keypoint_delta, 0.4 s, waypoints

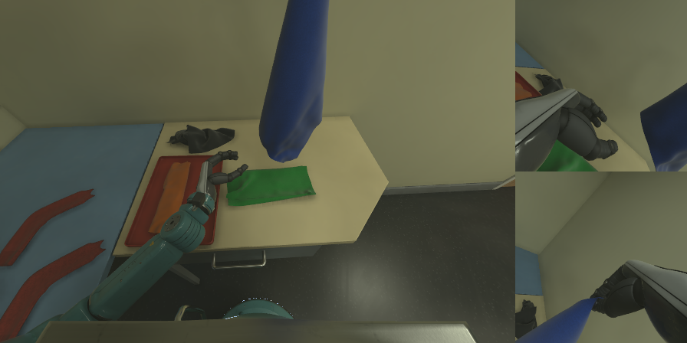R 84 -42 430, -34 89 31, -66 -46 59, 0, tips 15 42 125, 23 49 125, 5 45 124. L -54 391 346, 83 6 56, 56 -1 -83, 36, tips 15 -21 125, 21 -73 125, 4 -73 125. Base. Head 0 52. Camera 1360, 0 78 62, 100 0 0

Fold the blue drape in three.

R500500500503502497497498503t503527487i496481491m500494496 L548506498504496489502495499t500500500i500499500m500499500 B500500500 E500500
